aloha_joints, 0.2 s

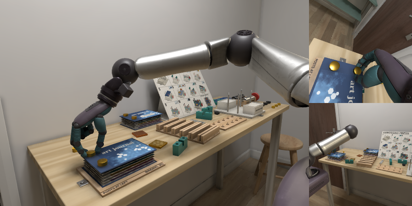R joints 32 68 80 89 -55 46 -22, 571 215 63, 0 0 -100, 36 93 0, 17, tips 16 32 124, 24 66 126, 6 61 125, -10 43 56, -22 42 51. Torso joints 583. Base. Camera 83 433 298, 71 -67 -21, -69 -72 -3
[0.562, 1.192, 1.391, 1.554, -0.952, 0.796, -0.389, 0.18, 0.016, 0.032, 0.124, 0.024, 0.066, 0.126, 0.006, 0.061, 0.125, -0.010, 0.043, 0.056, -0.022, 0.042, 0.051, 0.583, 0.000, 0.000, 0.000]

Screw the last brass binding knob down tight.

[0.567, 1.222, 1.414, 1.534, -0.936, 0.830, -0.466, 0.02, 0.018, 0.038, 0.123, 0.023, 0.057, 0.124, 0.007, 0.061, 0.124, -0.011, 0.043, 0.056, -0.022, 0.042, 0.052, 0.583, 0.000, 0.000, 0.000]
